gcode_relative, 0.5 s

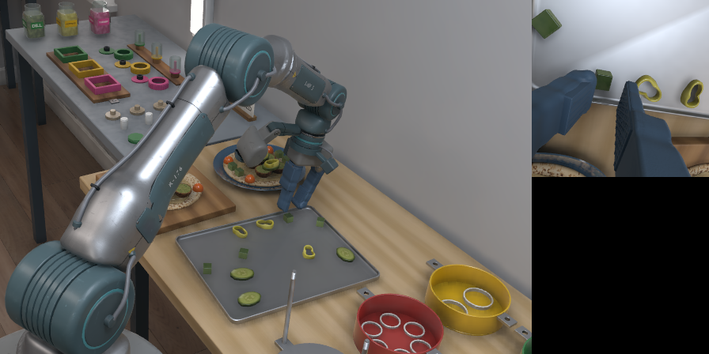R 655 93 51, -20 9 -98, -90 38 22, 23. Base. Camera -392 -594 868, 70 50 -52, 62 -78 9

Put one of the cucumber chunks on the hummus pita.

G91 G1 X-0.4 Y-1.1 Z-1.6 A0.0 B-0.2 C0.5 S22.8
